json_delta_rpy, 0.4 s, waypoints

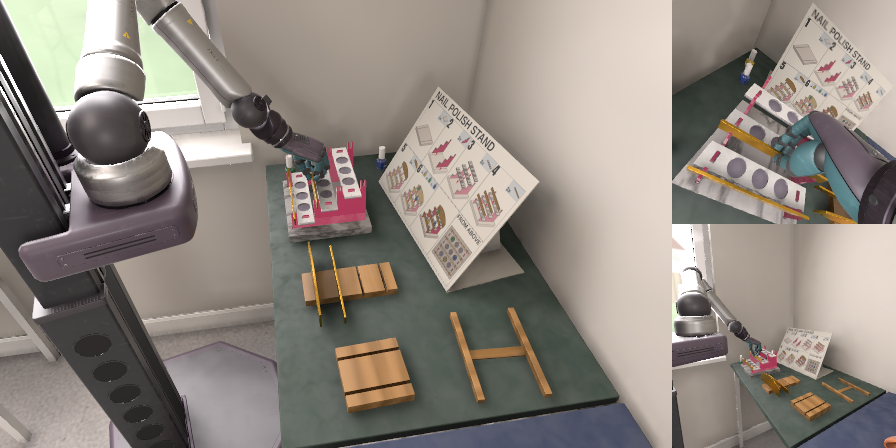R 439 170 875, 6 2 -100, 96 -26 6, 1, tips 15 38 125, 24 54 126, 6 55 125, -10 41 61, -21 40 55. Base. Camera 156 -725 1544, 27 70 -67, 93 -38 -3

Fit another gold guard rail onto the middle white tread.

{"arm": {"position": {"x": -0.4, "y": -0.3, "z": -8.7}, "grip": 0.00, "thumb": {"thumb_x": 0.5, "thumb_y": 5.3, "thumb_z": -1.4}, "index": {"index_x": -0.7, "index_y": -2.9, "index_z": -0.9}, "middle": {"middle_x": -0.2, "middle_y": -1.2, "middle_z": -0.6}, "ring": {"ring_x": -0.2, "ring_y": 0.3, "ring_z": -0.3}, "little": {"little_x": 0.5, "little_y": 0.0, "little_z": -0.1}}, "base": {"forward": 0.1, "left": 0.0, "turn_left": 0.0}}
